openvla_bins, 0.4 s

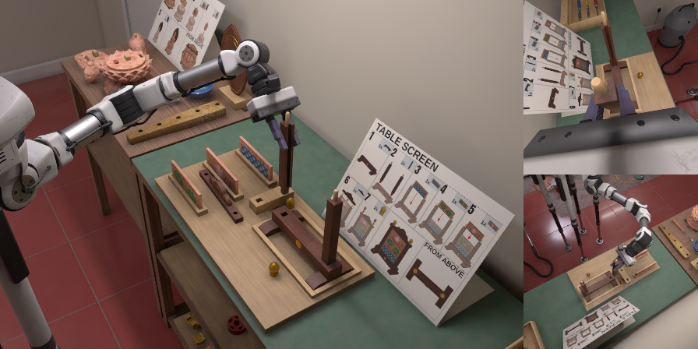R 63 -73 1290, 38 92 -4, -85 33 -40, 24. Base. Camera 1043, 0 -77 -63

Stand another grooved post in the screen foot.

128 137 116 128 128 128 0 128 128 128
